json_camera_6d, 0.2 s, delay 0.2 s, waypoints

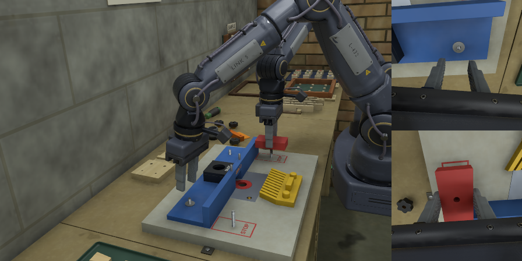R 230 29 1070, 7 93 35, -40 35 -85, 49. L -22 121 836, -5 91 42, -54 32 -78, 36. Base. Camera 503, -6 -93 -35
{"right": {"position": [0.230, 0.029, 1.070], "rotation": [0.913, 0.082, -0.400, -0.403, 0.345, -0.847], "gripper": 0.049}, "left": {"position": [-0.022, 0.121, 0.836], "rotation": [0.840, 0.266, -0.474, -0.541, 0.324, -0.776], "gripper": 0.036}, "base": [0.000, 0.000, 0.000]}

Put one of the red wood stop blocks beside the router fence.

{"right": {"position": [0.231, 0.035, 1.072], "rotation": [0.913, 0.080, -0.399, -0.401, 0.345, -0.848], "gripper": 0.040}, "left": {"position": [-0.053, 0.057, 0.886], "rotation": [0.781, 0.214, -0.587, -0.624, 0.313, -0.716], "gripper": 0.036}, "base": [0.000, 0.000, 0.000]}
